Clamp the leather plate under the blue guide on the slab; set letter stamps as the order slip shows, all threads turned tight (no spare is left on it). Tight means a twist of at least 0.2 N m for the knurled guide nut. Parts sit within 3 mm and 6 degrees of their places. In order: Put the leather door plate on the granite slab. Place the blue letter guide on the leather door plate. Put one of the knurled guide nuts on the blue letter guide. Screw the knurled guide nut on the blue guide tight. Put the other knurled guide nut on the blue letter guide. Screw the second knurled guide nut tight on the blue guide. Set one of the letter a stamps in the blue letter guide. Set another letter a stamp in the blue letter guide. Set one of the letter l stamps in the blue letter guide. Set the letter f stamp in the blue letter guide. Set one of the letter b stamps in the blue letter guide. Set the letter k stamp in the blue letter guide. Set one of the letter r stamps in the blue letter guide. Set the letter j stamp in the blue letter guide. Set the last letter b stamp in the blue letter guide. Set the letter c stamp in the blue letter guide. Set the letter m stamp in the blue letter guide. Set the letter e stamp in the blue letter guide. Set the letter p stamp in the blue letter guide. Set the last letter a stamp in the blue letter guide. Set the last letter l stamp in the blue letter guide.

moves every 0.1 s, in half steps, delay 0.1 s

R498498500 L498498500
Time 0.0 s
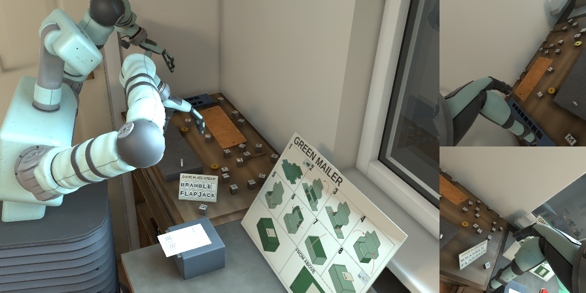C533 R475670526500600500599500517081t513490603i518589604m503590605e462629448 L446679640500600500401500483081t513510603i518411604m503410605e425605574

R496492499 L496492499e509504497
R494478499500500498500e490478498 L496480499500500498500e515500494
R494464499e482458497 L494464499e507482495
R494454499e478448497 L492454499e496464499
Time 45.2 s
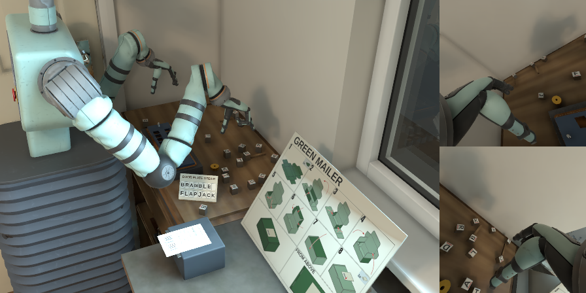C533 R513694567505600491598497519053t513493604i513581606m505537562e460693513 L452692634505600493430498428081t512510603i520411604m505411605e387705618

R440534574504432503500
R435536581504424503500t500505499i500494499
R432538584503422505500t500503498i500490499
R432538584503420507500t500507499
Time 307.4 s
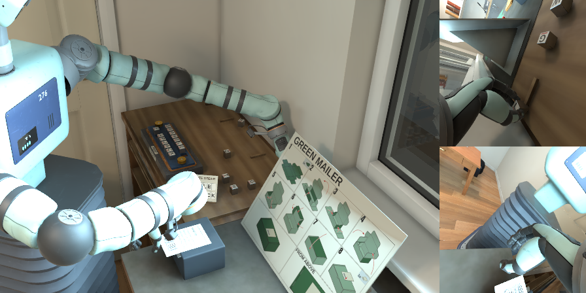C533 R458707458497600499406497534030t512518604i521561606m505561605e437645400 L554726558533594508478500598014t513475604i520449605m505447605e467661579

hold
hold
L494478499
L488464502500506500500e496480526
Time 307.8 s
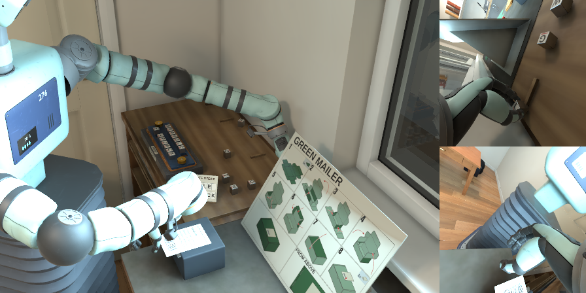C533 R458707458497600499406497534030t512518604i521561606m505561605e437645400 L554726558533594508478500598014t513475604i520449606m506448605e467661579

L468470509500524500500
L447482516500542500500
L426492523500560500500
L410496528498572500500
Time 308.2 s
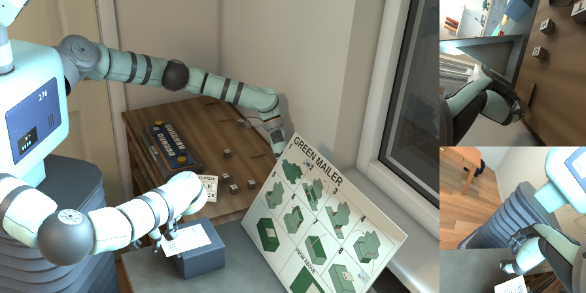C533 R458707458497600499406497534030t512518604i521561606m505561605e437645400 L547721560534594502495499600014t513475604i520449606m506448604e464658587

L406496532498578500500
L406496532500580500500
L406496532500580502500
L404498529500580502500e491490519
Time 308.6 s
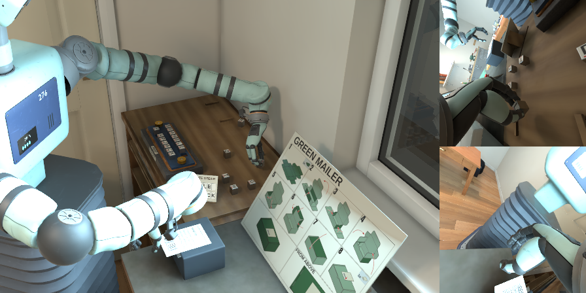C533 R458707458497600499406497534030t512518604i521561606m505561605e437645400 L528721566531594483549499587014t513475604i520449606m506448604e459659594

L406498530500580502500
L406496530500578502500
L410496528502576502500
L419498524502568502500
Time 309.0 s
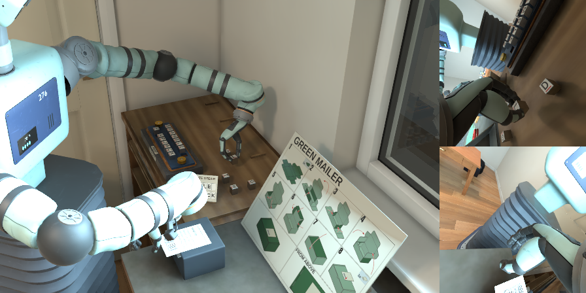C533 R458707458497600499406497534030t512518604i521561606m505561605e437645400 L508721572516594469589499545014t513475604i520449606m506448604e455656600

L443510515500550500500
L466520509500530500500
L483520503500514502500
L492514501
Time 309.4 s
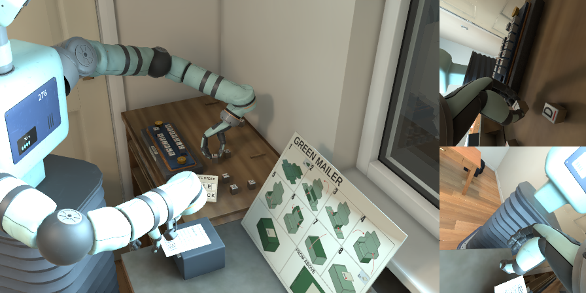C533 R458707458497600499406497534030t512518604i521561606m505561605e437645400 L495724575504594466600499508014t513475604i520449606m506448604e451656604

L496506499
hold
hold
Lt502488497i499506498m499505498
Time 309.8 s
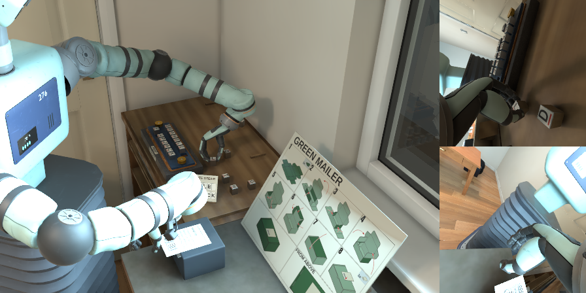C533 R458707458497600499406497534030t512518604i521561606m505561605e437645400 L494726576502594466600500506014t512475604i520449605m506448604e451658603

Lt501496499i500502499m500502499
Lt500501500i500499500m500499500
Lt500501500i500499500
Lt500502500i500498500m500498500
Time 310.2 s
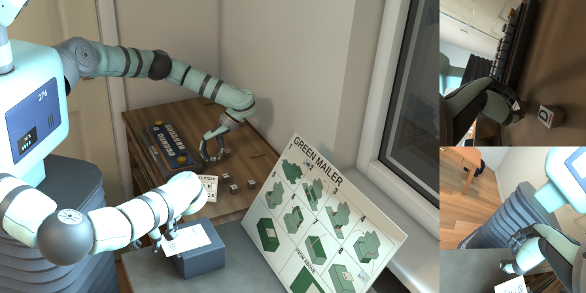C533 R458707458497600499406497534030t512518604i521561606m505561605e437645400 L494726576502594466600500506016t513476604i520448605m506447605e451658603

Lt500502500i500498500m500497500
Lt500505500i500493500m500494500
Li500493500
Lt500503500
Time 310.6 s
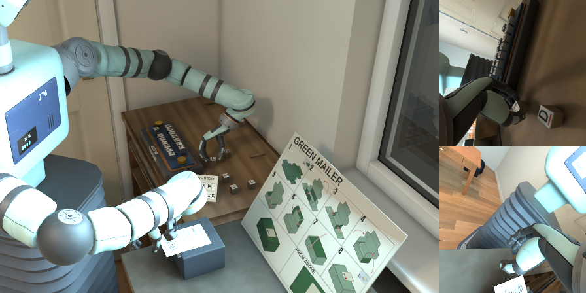C533 R458707458497600499406497534030t512518604i521561606m505561605e437645400 L494726576502594466600500506022t512479604i520445606m506444605e451658603

Lm500498501
hold
hold
L498494498
L498482498
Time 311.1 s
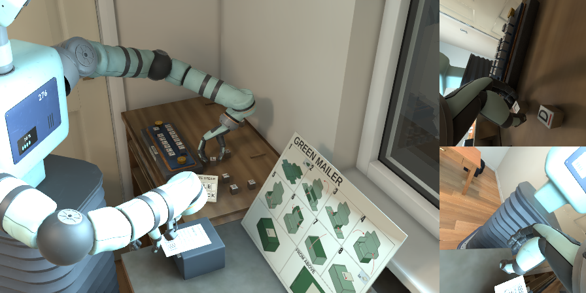C533 R458707458497600499406497534030t512518604i521561606m505561605e437645400 L494726576502594466600500506030t512482604i520439606m506439606e451658603

L496468499
L496464499
L498466500
L498478498
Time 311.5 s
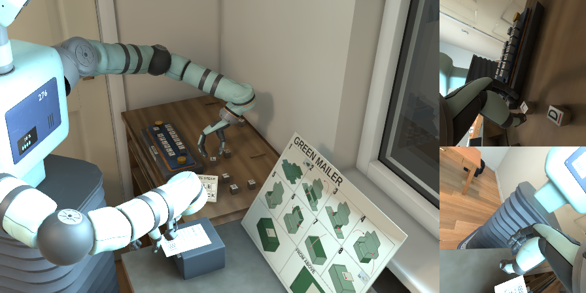C533 R458707458497600499406497534030t512518604i521561606m505561605e437645400 L494720576502594466600500506030t512482604i520439606m506439606e451654605

L496490497
hold
L498496500
hold
Le497520493
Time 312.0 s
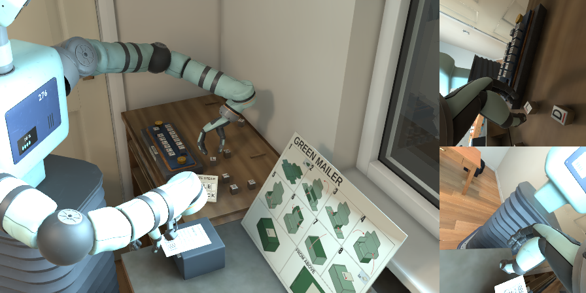C533 R458707458497600499406497534030t512518604i521561606m505561605e437645400 L494719576502594466600500506030t512482604i520439606m506439606e451653605

Le489540490
Le488550486
Le488550484
Le491544480
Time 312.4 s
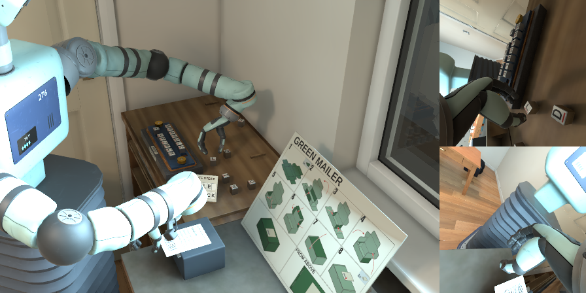C533 R458707458497600499406497534030t512518604i521561606m505561605e437645400 L494719576502594466600500506030t512482604i520439606m506439606e448660604

Le493538479
hold
hold
hold
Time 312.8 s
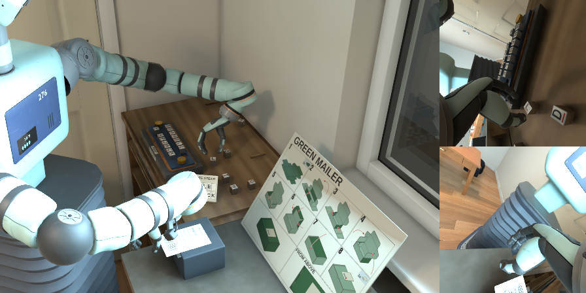C533 R458707458497600499406497534030t512518604i521561606m505561605e437645400 L494719576502594466600500507030t512482604i520439606m506439606e446667601

L496496497502488500500
L496498497506474501500
L496500497510456502500e483498516
L496500497514442504500
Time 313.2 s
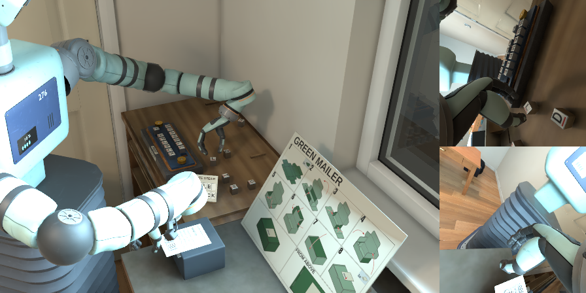C533 R458707458497600499406497534030t512518604i521561606m505561605e437645400 L494719576505595468599500516030t512482604i520439606m506439606e445668602

L496498497515434506500
L497498495513430506500
L497500495513430508500
L499502496510430512500
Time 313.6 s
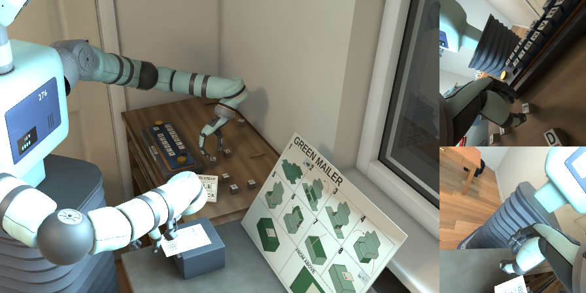C533 R458707458497600499406497534030t512518604i521561606m505561605e437645400 L494719575513598483580500560030t512482604i520439606m506439606e438668606

L499500496508430511500
L499500496508432513500
L500502498506434515500
L500502498502438512500e473512506
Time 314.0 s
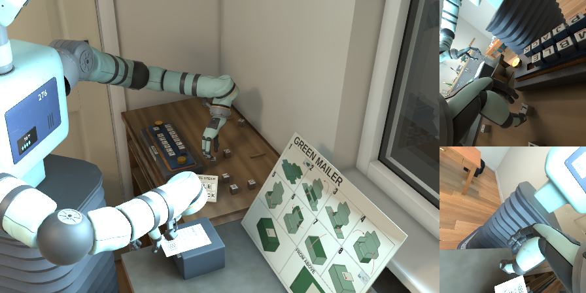C533 R458707458497600499406497534030t512518604i521561606m505561605e437645400 L494720575508600497538500593030t512482604i520439606m506439606e432669610

L498502498500450510500
L498502498501466506500
L498498500502484502500
hold
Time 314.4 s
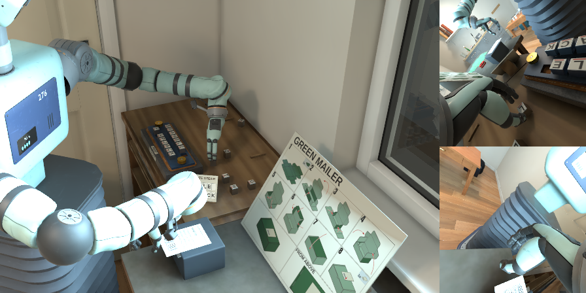C533 R458707458497600499406497534030t512518604i521561606m505561605e437645400 L494722575500600500500500600030t512482604i520439606m506439606e426671611

hold
L498498498
hold
hold
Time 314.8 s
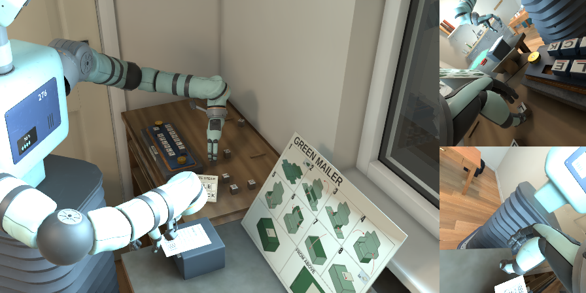C533 R458707458497600499406497534030t512518604i521561606m505561605e437645400 L495722575500600500498500600030t512482604i520439606m506439606e426671611

hold
L496512499498498500500t500495500i500506500m500506500
L496526499
L498520498t500495500i500506500m500506500
Lt500496500i500506500m500506500
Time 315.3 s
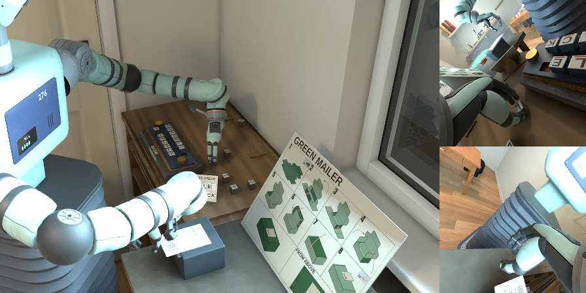C533 R458707458497600499406497534030t512518604i521561606m505561605e437645400 L494725575500600499498501600023t512479604i520444606m506444606e426673610

Lt500496500i500506500m500506500
Lt500501500i500506499m500506499
L496496499t501496499i499502499m500502499
Lt501488496i499504498m499504497
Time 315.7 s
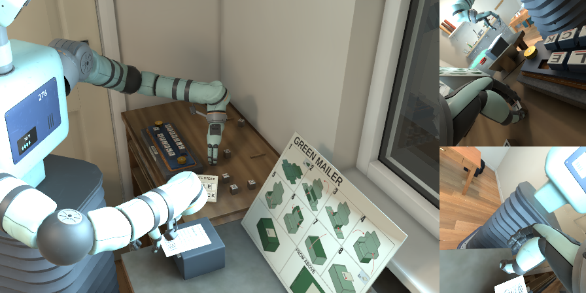C533 R458707458497600499406497534030t512518604i521561606m505561605e437645400 L494726575500600499498501600016t512478605i521449606m506449606e426673609

Lt502481494i499505498m499505497
Li499507498m499506497
L498492500i498508497m500508497
L496476499
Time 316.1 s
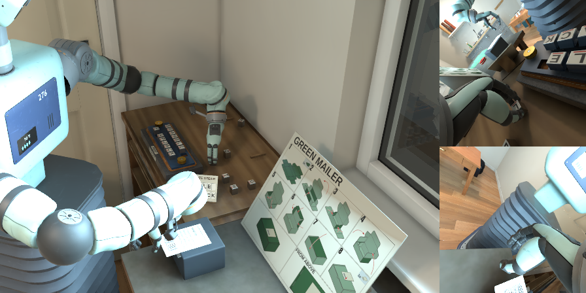C533 R458707458497600499406497534030t512518604i521561606m505561605e437645400 L494726575500600499498501600014t513475604i520448605m505449605e426673610

L491458503500506500500
L469450517500522500500
L442448533500540500500
L422444544500556502500
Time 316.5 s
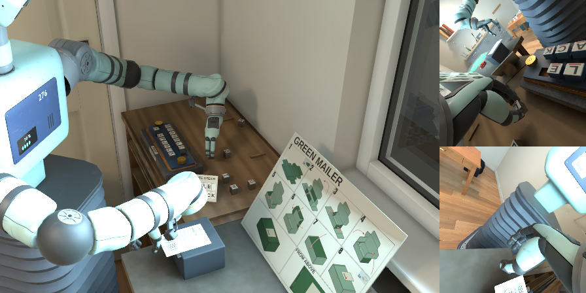C533 R458707458497600499406497534030t512518604i521561606m505561605e437645400 L492719577500600500505500600014t513475604i519449605m506449605e425669613

L411444553500568502500
L402458557500574502500
L398476559500576502500e461452526
L395490560500578502500e454462521
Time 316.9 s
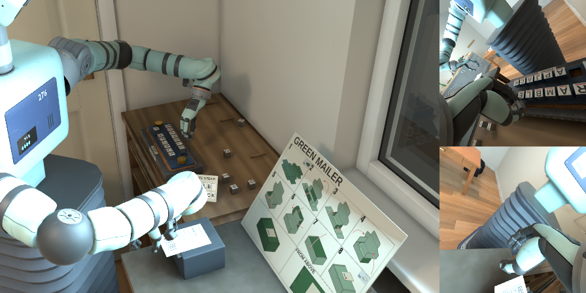C533 R458707458497600499406497534030t512518604i521561606m505561605e437645400 L473709588500600500550500586014t513475604i519449605m506449605e417655621

L400496557500574502500e453466517
L420500546502560502500e458478512
L442508533502544502500
L467524517500526502500
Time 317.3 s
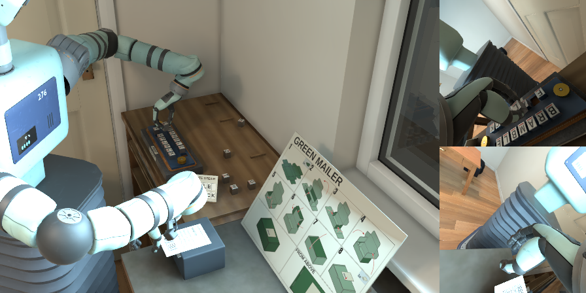C533 R458707458497600499406497534030t512518604i521561606m505561605e437645401 L453708600500600500587500550014t513475604i519449605m506449605e407649625

L487534506
L494524501
hold
L496496497
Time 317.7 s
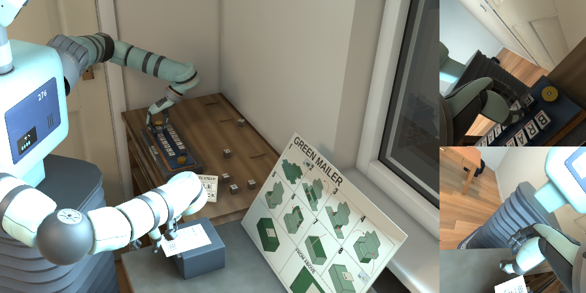C533 R458707458497600499406497534030t512518604i521561606m505561605e437645400 L449714602499600499592501540014t513475604i519449605m506449605e404652624

hold
hold
hold
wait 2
L498496500
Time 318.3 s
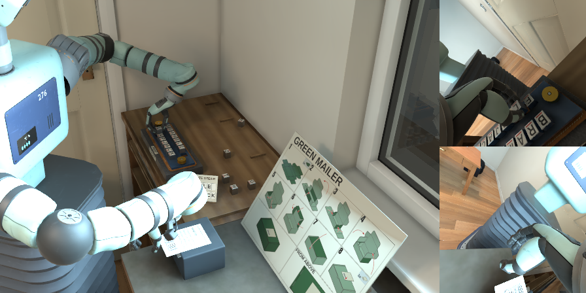C533 R458707458497600499406497534030t512518604i521561606m505561605e437645400 L449714602499600499592501540014t513475604i519449605m506449605e404652624

hold
L498498500t501485495i500507498
hold
L498496500
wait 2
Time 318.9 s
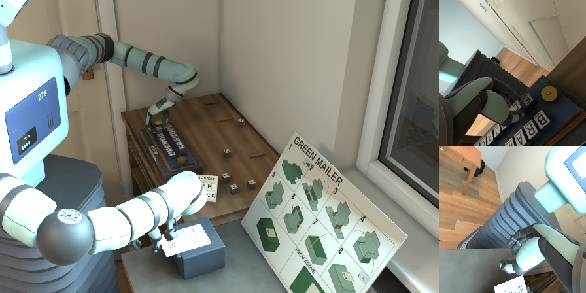C533 R458707458497600499406497534030t512518604i521561606m505561605e437645400 L449714602499600499592501540014t513475604i521449605m506449606e404652624

L496500497502502500500
L494506497502504500500
L494508497500504500500
L496506497
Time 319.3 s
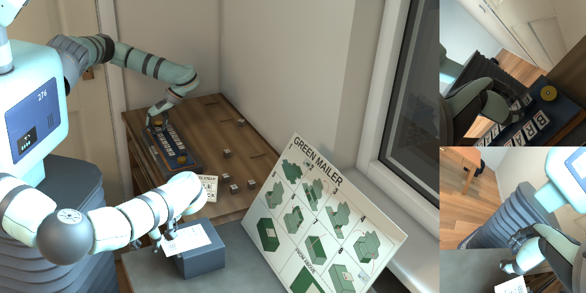C533 R458707458497600499406497534030t512518604i521561606m505561605e437645400 L448716602499600500593501538014t513475604i521449605m506449606e404653624

L496506497
L496510499
L498506500
L498500500
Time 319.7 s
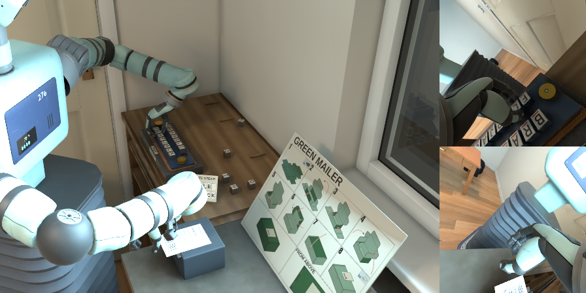C533 R458707458497600499406497534030t512518604i521561606m505561605e437645400 L448718602499600500593501537014t512475604i521449605m506449605e404655623

L498496500
hold
hold
hold
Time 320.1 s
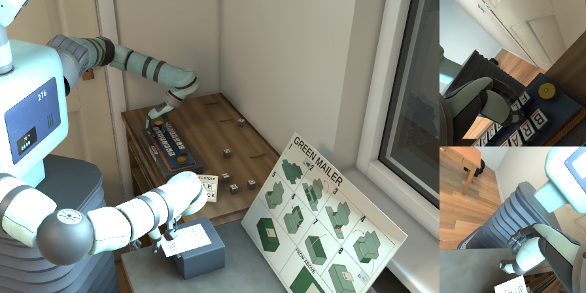C533 R458707458497600499406497534030t512518604i521561606m505561605e437645401 L448718602499600500593501537014t512475604i521449605m506449605e404655623

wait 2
Lt501489497i499505498m499506497
Lt500497499i500501499m500502499
Lt500501500i500499500m500499500
Lt500501500i500499500m500499500
Lt500502500i500498500m500498500
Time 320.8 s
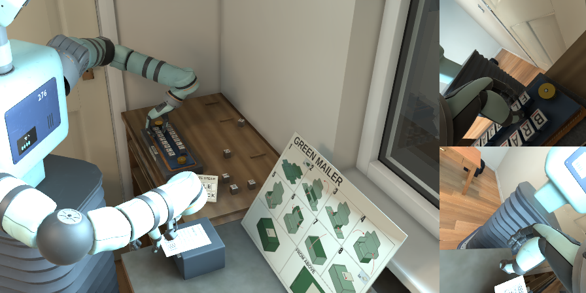C533 R458707458497600499406497534030t512518604i521561606m505561605e437645400 L448718602499600500593501537018t512477604i521447605m506447606e404655623

Lt500502500i500497500m500498500
Lt500506500i500492500m500492500
hold
Lt500503500i499496500
hold
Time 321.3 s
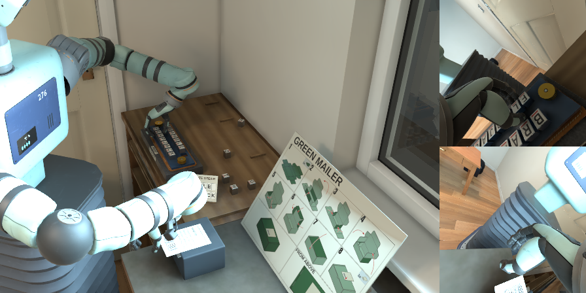C533 R458707458497600499406497534030t512518604i521561606m505561605e437645400 L448718602499600500593501537030t512482604i521440605m506440606e404655623

Lm499500500
hold
L498494500
L496478497
L497460495
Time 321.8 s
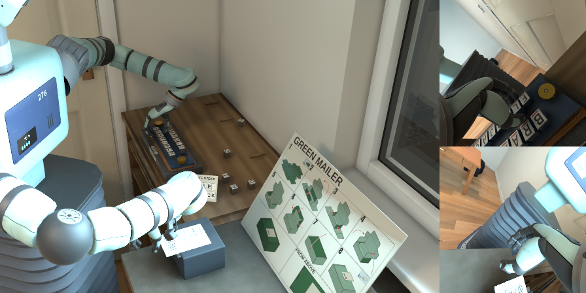C533 R458707458497600499406497534030t512518604i521561606m505561605e437645400 L448717602499600500593501538030t512482604i520440605m505439606e404655623

L493446491
L487440480500496502500
L473448455501492504500
L460460433503488509500
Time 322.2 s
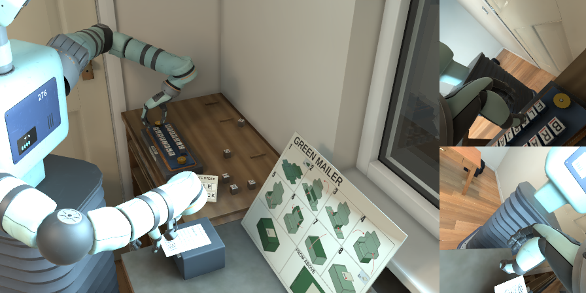C533 R458707458497600499406497534030t512518604i521561606m505561605e437645400 L446706599498600500592501539030t512482604i520440605m505439606e404646626

L454462418500486510500e500486502
L451462411500484510500
L451462413501484508500
L454464422499486508500
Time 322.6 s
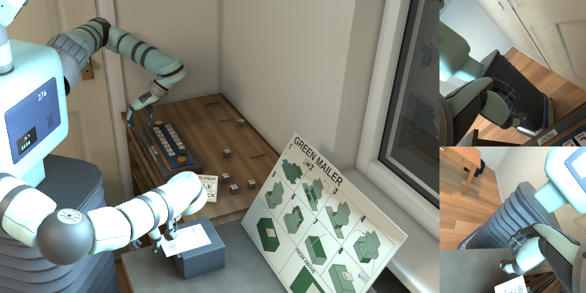C533 R458707458497600499406497534030t512518604i521561606m505561605e437645401 L437698581492600502587506549030t512482604i520440605m505439606e403641627

L465472438499488508500
L476482460499492506500
L487490480
hold
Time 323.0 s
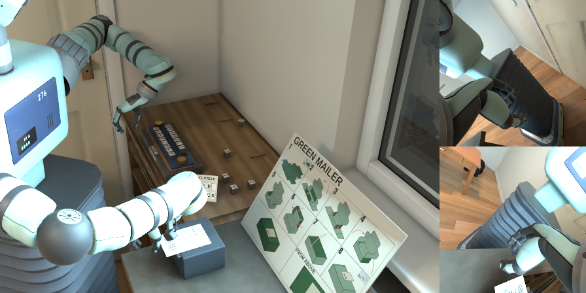C533 R458707458497600499406497534030t512518604i521561606m505561605e437645401 L430693569487599502583510555030t512482604i520440605m505439606e405639627

hold
hold
hold
hold
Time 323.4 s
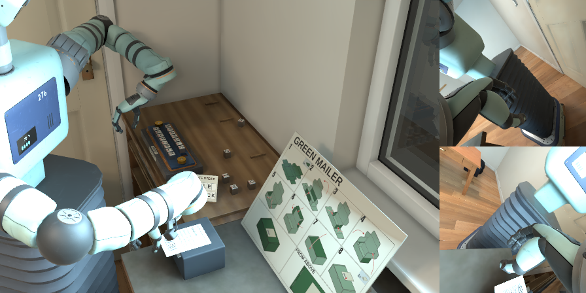C533 R458707458497600499406497534030t512518604i521561606m505561605e437645401 L430693569487599501583510555030t512482604i520440605m505439606e405639627

hold
hold
hold
hold
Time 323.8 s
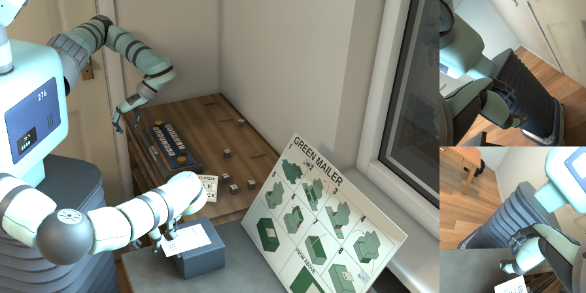C533 R458707458497600499406497534030t512518604i521561606m505561605e437645401 L430693569487599501583510555030t512482604i520440605m505439606e405639627

done
